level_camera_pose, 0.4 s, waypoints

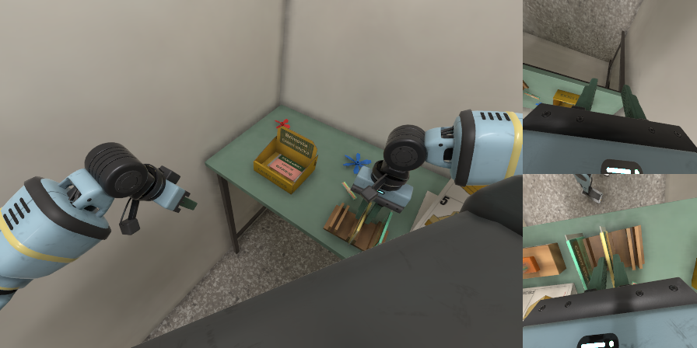R 256 519 304, -9 99 -14, -82 0 57, 13. L -189 480 326, 21 92 34, -85 1 52, 44. Base. Head -21 50. Camera 594, 0 76 65, 100 0 0
R564630326491599486418500557013 L453620331521592534415501552044 B500500500 E500500

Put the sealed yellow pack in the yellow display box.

R564627326491599486418500557000 L453620332521592534415500552044 B501500500 E504500
